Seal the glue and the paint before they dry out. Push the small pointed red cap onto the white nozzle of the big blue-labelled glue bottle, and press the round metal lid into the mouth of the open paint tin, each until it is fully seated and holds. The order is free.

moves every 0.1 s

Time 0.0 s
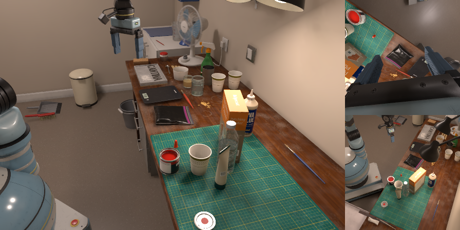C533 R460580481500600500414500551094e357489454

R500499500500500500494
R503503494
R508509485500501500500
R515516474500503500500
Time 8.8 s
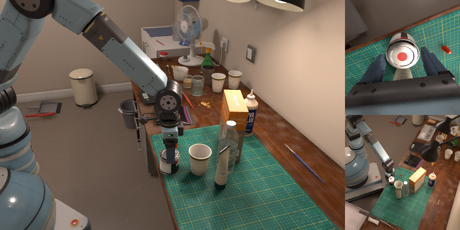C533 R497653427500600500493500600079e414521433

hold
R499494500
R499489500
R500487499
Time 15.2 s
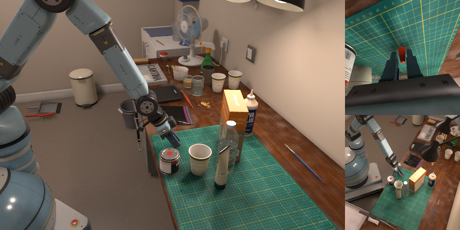C533 R506667458550587504492500600016e418521453

hold
hold
hold
hold
hold
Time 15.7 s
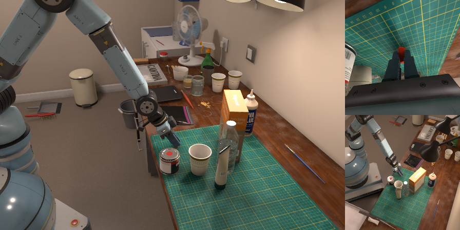C533 R506667458550587504492500600013e418521453

R504488501
R510476504
R518465508
R525459512
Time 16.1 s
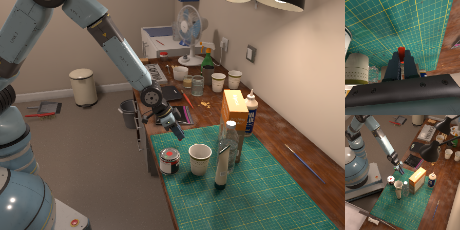C533 R511657461550587504492500600013e415518454

R527454514
R527453514
R526452513
R526452512
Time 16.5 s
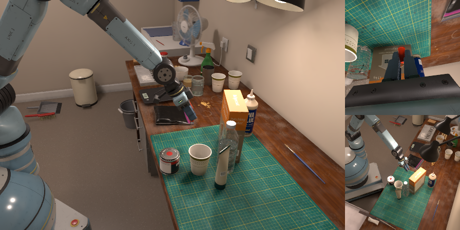C533 R523637467549587504492500600013e410514456

R525451512
R524452512
R524451511
R525451510
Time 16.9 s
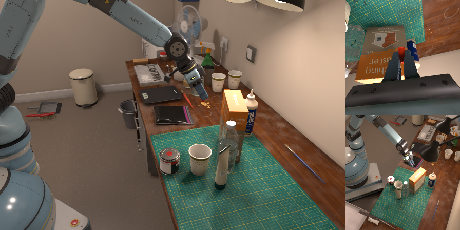C533 R533616471549587504492500600013e407512458

R529454510
R534459510
R542469510
R547478510
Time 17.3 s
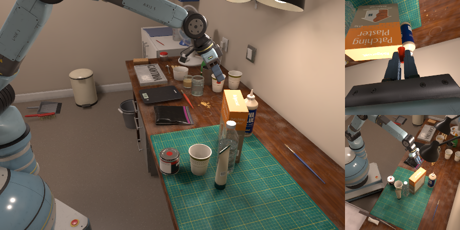C533 R549601476549587504492500600013e413516460

R551490511
R553498510
R553506509
R549509509
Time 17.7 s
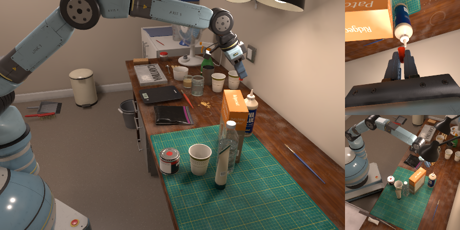C533 R571601479549587504492500600013e431535463

R538510508
R526509505
R513504502
hold
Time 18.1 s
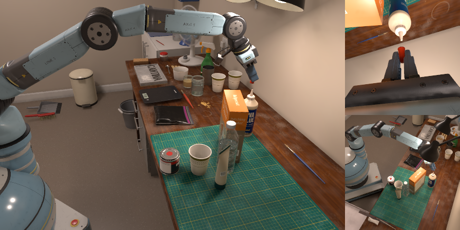C533 R581605482549587504492500600013e442552466

hold
R500499499
hold
hold
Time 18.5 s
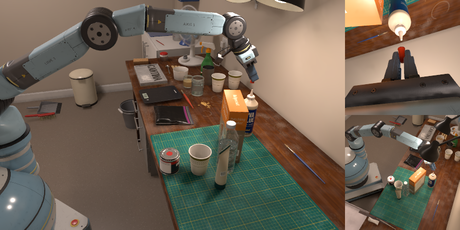C533 R581605482550587504492500600013e442552466

R502508500
R505518501
R504526501
R501524500
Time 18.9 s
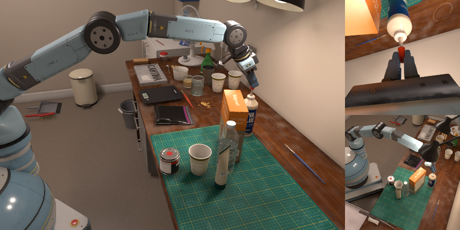C533 R583613482550587504492500600013e443555466

R500522499
R500521499
R501527500
R503531500
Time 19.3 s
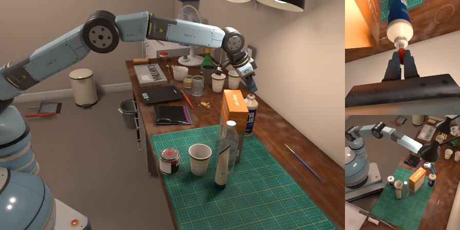C533 R583619482550586504492500600013e443555466

R504521500
hold
hold
R500500499
R499494499
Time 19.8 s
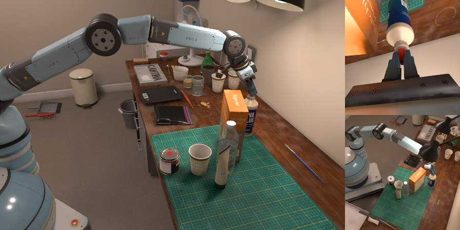C533 R583620482549587504492500600012e444557466

R499493499
hold
hold
hold
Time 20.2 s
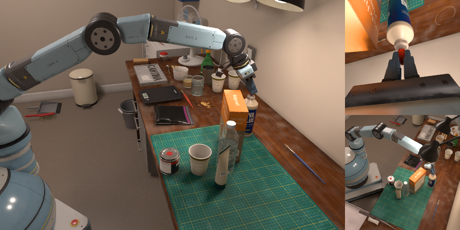C533 R583619482550587504492500600012e444556466

R499489499
R499480499
R500477500
R500482500
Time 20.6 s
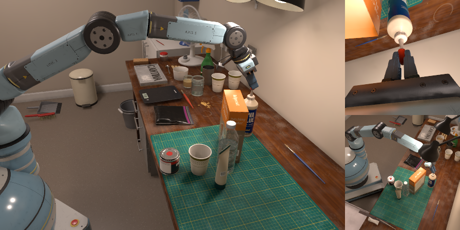C533 R583612482550587504492500600012e443555466

R500489500
hold
hold
hold
R499510499
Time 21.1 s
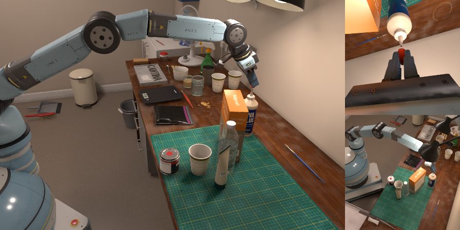C533 R583611482550587504492500600012e443555466

R499520499e501501496
R500523500
R500518499
R500511499
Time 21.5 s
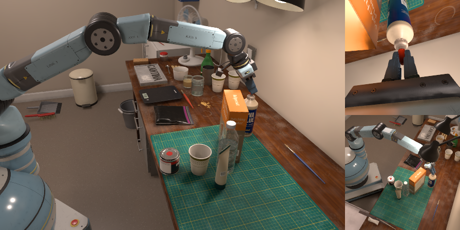C533 R583620482550587504492500600012e444556465

R499502499
hold
hold
R500500499500500500519
hold
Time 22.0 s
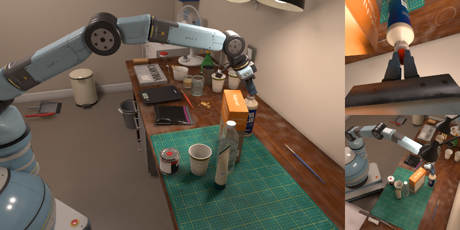C533 R583620482550587504492500600012e444556465

hold
hold
hold
R499498500
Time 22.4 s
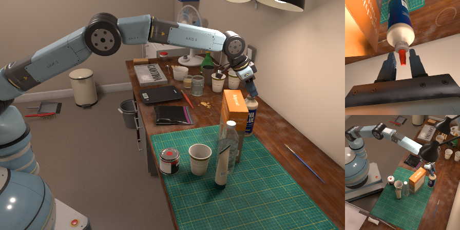C533 R583621482550587504492500600031e444556465

hold
hold
hold
R500486499
R501474500
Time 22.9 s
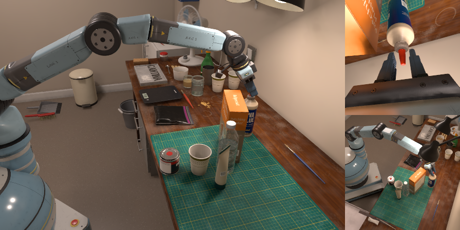C533 R583619482550587504492500600031e444556465

R503470500
R505477500
R504486499
hold
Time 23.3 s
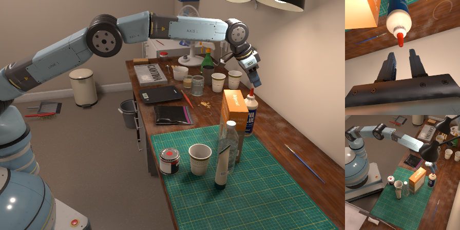C533 R584609482550587504492500600031e445558466

hold
R500498500
hold
R500498500500501500468
R500499499
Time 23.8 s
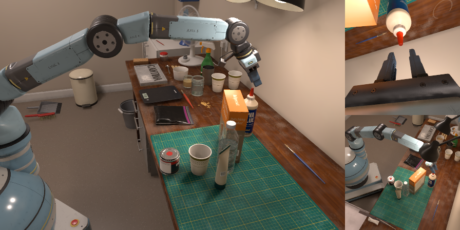C533 R584609482550587503493500600031e445558466

hold
hold
hold
hold
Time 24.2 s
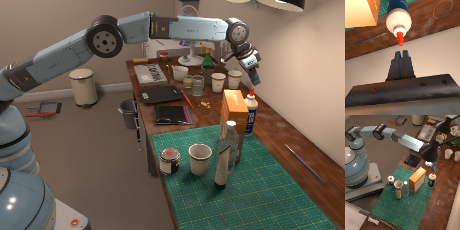C533 R584609482550587503493500600000e445558466

hold
hold
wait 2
R499501500
R500503500
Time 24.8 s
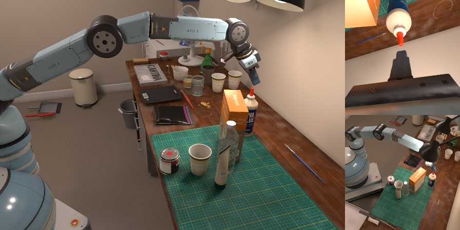C533 R584610482550587503493500600000e445558466

R500504500
R500505499
R500506499
R500507499
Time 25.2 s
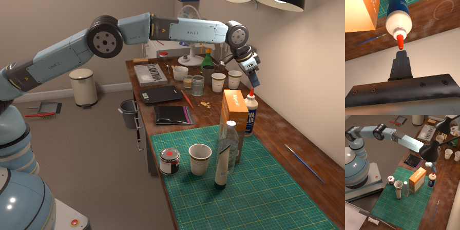C533 R584612482550587503493500600000e445559466

R500509500
R501513500
R502519500
R502523500
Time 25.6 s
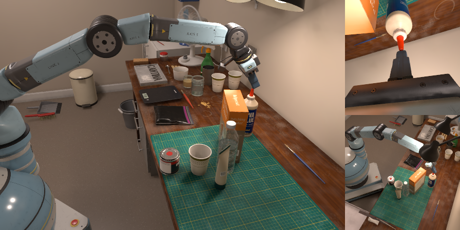C533 R585613482551586503493500600000e445559466

R502524500
hold
hold
R501515500
R500505500
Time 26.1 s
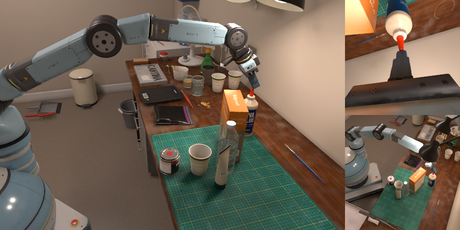C533 R585613482551586503493500600000e445558466

R499495500
R499485500
R499484499
hold
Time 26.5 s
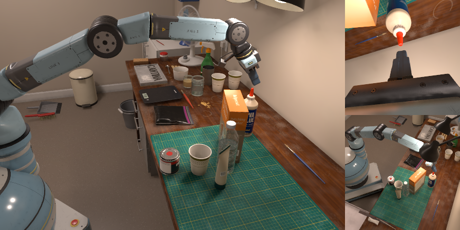C533 R584610482550587503493500600000e445559467

hold
R499498500
hold
R498497500500499500540
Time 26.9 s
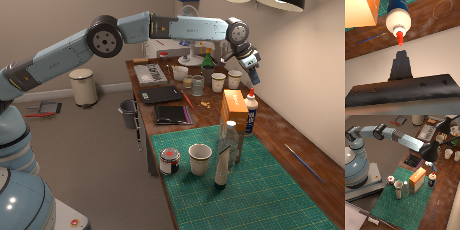C533 R584609482550587503493500600000e445558467

R493489499500500500540
R485480498501500499540
R470475496501500499540
R457478494500500500540
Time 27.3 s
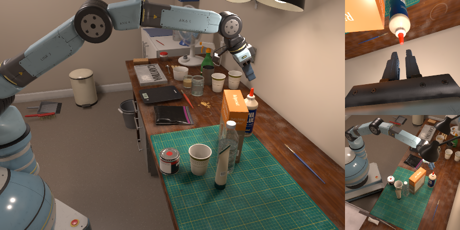C533 R575602481550586504492500600023e438546465

R450480495500500501540
R451486495500500501540
R460490496500500500540
R471494497500500500540
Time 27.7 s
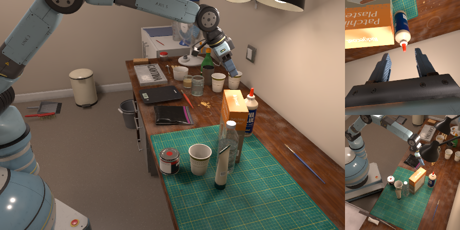C533 R558597480551586504492500600054e421524463

R485498499500500501540
hold
R500500500
hold
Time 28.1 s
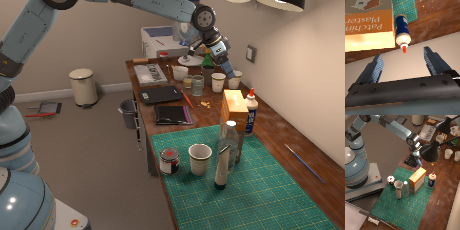C533 R554597480550587504492500600094e418521463

hold
hold
hold
hold
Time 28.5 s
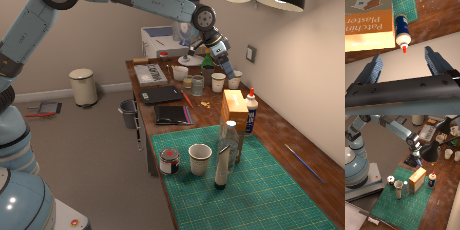C533 R554597480550587504492500600094e418521463

hold
hold
hold
hold
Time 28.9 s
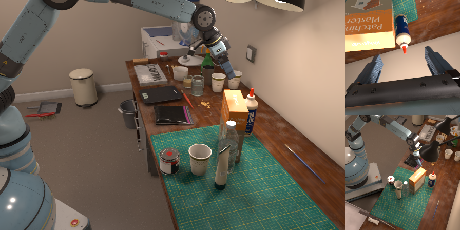C533 R554597480550587504492500600094e418521463

done
